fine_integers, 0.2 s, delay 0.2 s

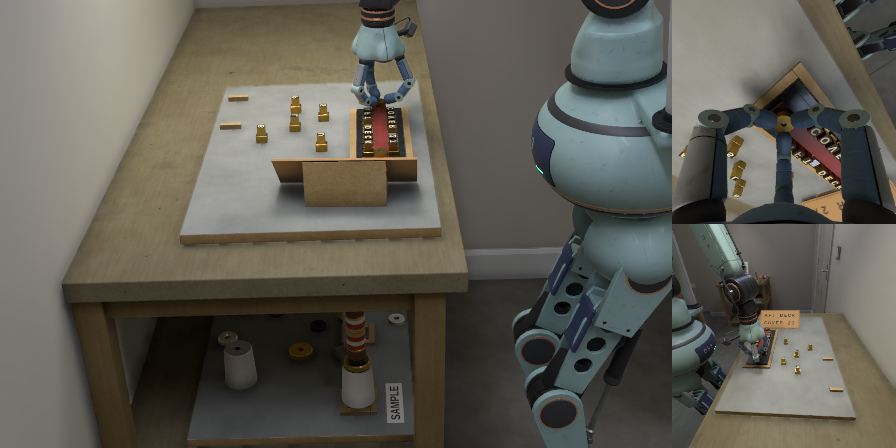R 373 -112 52, 1 0 -100, -31 95 0, 18, tips 0 -17 132, 15 8 132, -15 8 132. Base. Camera 390 1538 722, 4 -87 -49, -100 -2 -4
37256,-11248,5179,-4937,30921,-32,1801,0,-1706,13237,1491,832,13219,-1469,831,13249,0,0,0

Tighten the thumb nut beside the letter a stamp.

37248,-11240,5176,10054,29611,3,336,0,-1394,13029,1019,580,12934,-972,561,12920,7,0,0
